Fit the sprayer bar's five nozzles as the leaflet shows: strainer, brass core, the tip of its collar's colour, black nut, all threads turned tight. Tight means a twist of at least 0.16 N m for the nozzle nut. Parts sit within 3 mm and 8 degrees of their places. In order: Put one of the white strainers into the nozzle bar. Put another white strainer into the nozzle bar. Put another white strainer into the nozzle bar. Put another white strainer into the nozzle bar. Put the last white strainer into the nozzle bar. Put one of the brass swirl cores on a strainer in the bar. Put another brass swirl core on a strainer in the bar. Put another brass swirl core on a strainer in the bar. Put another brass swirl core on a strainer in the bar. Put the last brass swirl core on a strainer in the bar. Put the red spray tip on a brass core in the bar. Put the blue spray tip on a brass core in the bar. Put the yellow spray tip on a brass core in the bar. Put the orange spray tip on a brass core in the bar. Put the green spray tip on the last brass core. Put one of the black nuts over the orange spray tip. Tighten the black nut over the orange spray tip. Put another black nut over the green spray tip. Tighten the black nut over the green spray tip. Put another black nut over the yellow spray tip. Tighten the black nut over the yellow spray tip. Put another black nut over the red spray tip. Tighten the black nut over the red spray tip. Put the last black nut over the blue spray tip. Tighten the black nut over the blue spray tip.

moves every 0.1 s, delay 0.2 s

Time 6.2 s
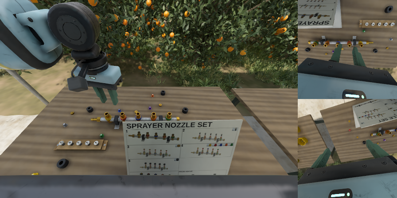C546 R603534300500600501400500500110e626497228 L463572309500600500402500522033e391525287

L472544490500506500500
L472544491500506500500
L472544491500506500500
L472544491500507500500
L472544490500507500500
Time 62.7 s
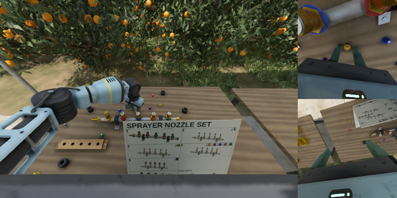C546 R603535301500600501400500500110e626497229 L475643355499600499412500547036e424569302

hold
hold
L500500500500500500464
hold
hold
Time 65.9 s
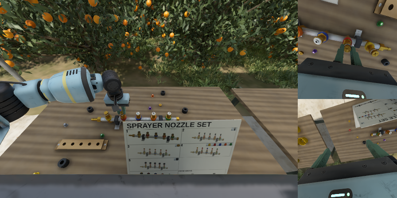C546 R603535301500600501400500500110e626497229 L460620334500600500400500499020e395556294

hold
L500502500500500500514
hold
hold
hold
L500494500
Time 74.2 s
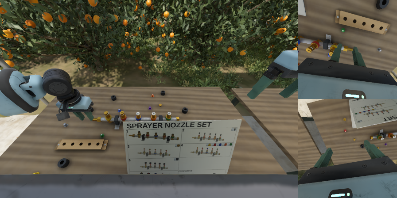C546 R592562307500600500400500492091e639529249 L424609317500600500400500499034e366549266

R504547483506480502500
R503548485506479502500
R502549488506479503500
R500549490505479504500
R500549492505479504500
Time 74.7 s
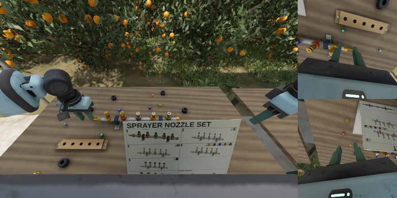C546 R594585298496599510409500458036e645546235 L424609317500600500400500499034e366549267

R500550493505479504500e499520475
R500550494505480504500e499517479
R499550494504480504500e499509486
R500549494503479503500e501499493
R501547494502481502500e501495502
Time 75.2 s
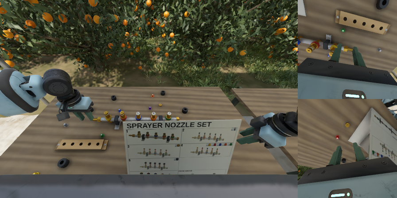C546 R594611294483597515432500427036e646556221 L424609316499600500400499499034e366549266

R501542494501483501500e501494510
R500533496500486500500
R500524498500490500500
R500513499500495500500
R500504500500498500500
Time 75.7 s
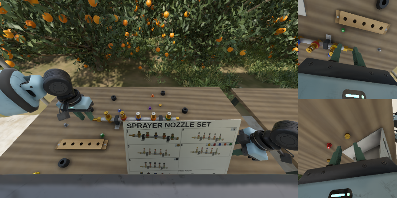C546 R594635291476596511460500408036e646555223 L424609317499600500400499499034e366549267

hold
hold
R500506499
R499513497
R500517497
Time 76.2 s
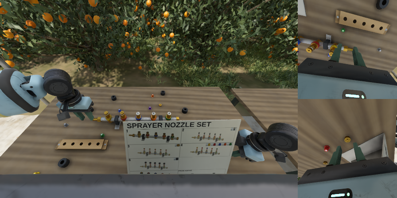C546 R594639290475596510465500406036e646555225 L424609317499600500400499499034e366549267

R500516499
R500512501
R500509500
hold
R500501500
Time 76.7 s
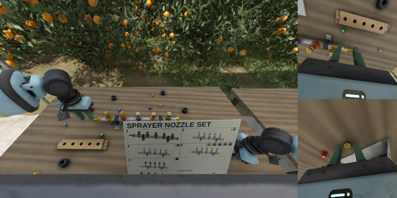C546 R594645290475596510465500406036e646555229 L424609317499600500400499499034e366549267

hold
R500500500500500500464
hold
hold
hold
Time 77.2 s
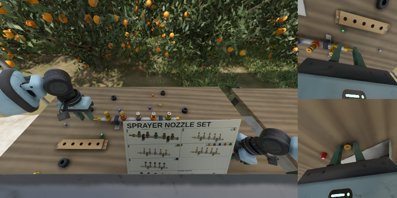C546 R594647290475596510465500406035e646555229 L424609317499600500400499499034e366549267

hold
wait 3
R500493500
R500485501500501500500
R499474503500505500500
R498465507500510500500
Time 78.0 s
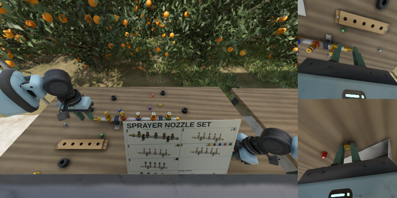C546 R594645290475596510465500406020e646555229 L424609317499600500400499499034e366549266

R497458512500513500500
R496453517500515500500
R496451519500516500500
R495451520500516500500
R495451521500516500500
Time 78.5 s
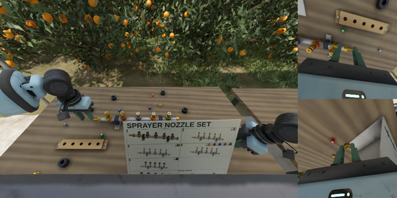C546 R593624296478596515445501416020e646554224 L424609317499600500400499499034e366549267

R494452522500516500500
R492458527500516500500
R489466533500516500500
R484479540500516500500
R479490545500517500500
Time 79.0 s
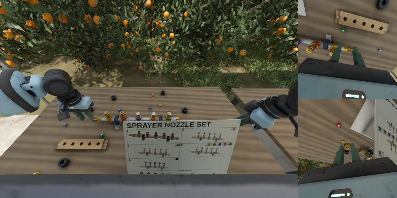C546 R589599309483596521423501436020e645550233 L424609317499600500400499499034e366549267

R475500547500517500500
R472505545501516500500e478488551
R468507540501516500500e474489549
R464507536501516500500e471491547
R459508531501516500500
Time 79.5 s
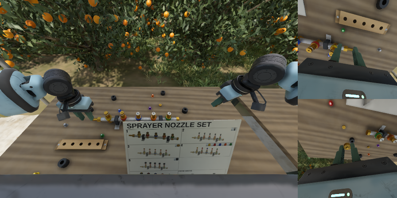C546 R576597332490596525407500462020e637542260 L424609316499600500400499499034e366549266

R456509526501517500500
R453508518501517500500
R451508512500516500500
R450508505500516500500e458496532
R449509500501516500500e456496529
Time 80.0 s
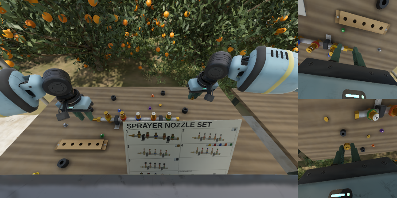C546 R553601345498596527400500492020e619539283 L424609316499600500400499499034e366549266

R449508495501516500500e457499525
R450510490500517500500e456503523
R451508487500517501500e456501519
R452509484500516501500
R456510483501515500500
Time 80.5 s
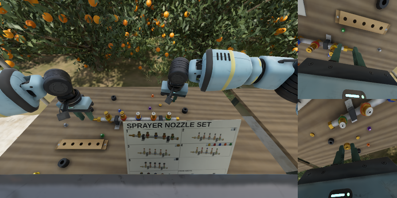C546 R525606343506596526403500522020e595539299 L424609317499600500400499499034e366549266

R463513484501513500500
R474515488500511500500
R485516493500508501500
R494511497500504501500
hold
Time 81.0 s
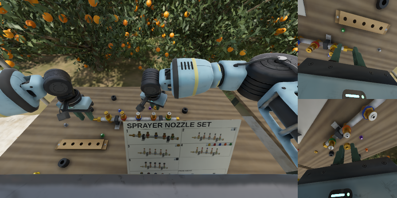C546 R506613335512596524411500545020e574542305 L424609317499600500400499499034e366549267

R500500500500500500500
hold
R500502500
R499507499
R499512497
R499514498e497504501
